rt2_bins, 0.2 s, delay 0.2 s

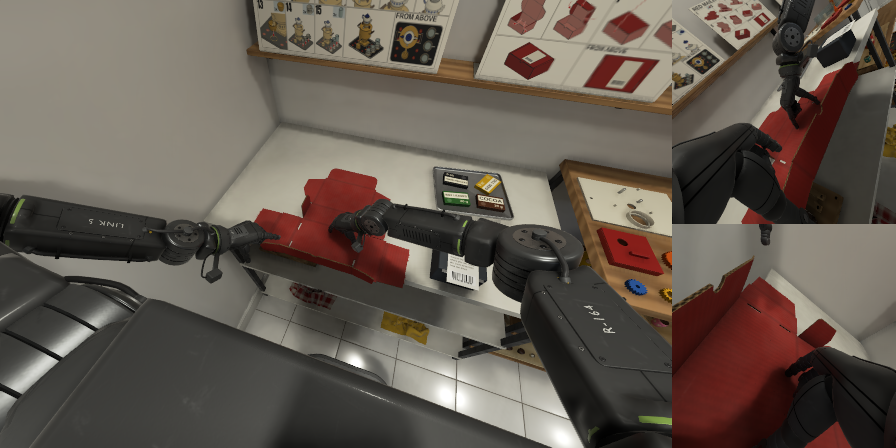R 493 125 792, 1 1 -100, 34 94 1, 59, tips 14 -10 102, 13 85 105, 5 37 62, -8 34 56, -18 33 50. L 349 298 875, 17 -10 -98, -82 54 -20, 58, tips 13 9 104, 13 -87 104, 5 -37 63, -8 -34 55, -18 -33 50. Base. Head 18 55. Camera 120 23 1419, 54 18 -82, 31 -95 0

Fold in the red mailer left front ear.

0 128 128 128 128 128 128 117 128 128 128 128 128 128 128 128 128 128 128 128 128 128 128 123 134 126 130 131 121 71 128 128 128 128 128 128 128 128 128 128 128 128 128 128 128 128 128 128 128 128
